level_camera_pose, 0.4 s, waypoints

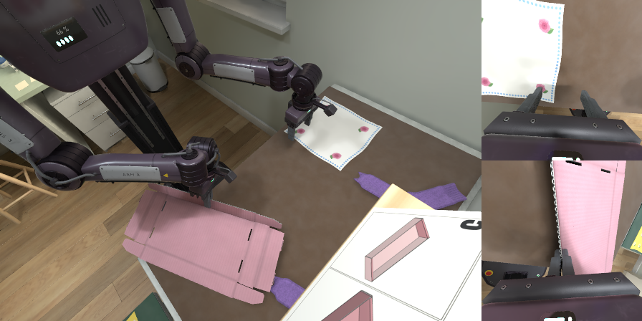R -200 672 269, -13 92 -37, -31 -39 -87, 2. L 118 629 503, -1 100 0, -73 0 -69, 76. Base. Camera 736, -12 84 53, 99 14 0
R450668317487592463469461413002 L530657376499600500427500431076 B500500500

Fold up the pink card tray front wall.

R451668312477592468446461425000 L530657376500600500428500431076
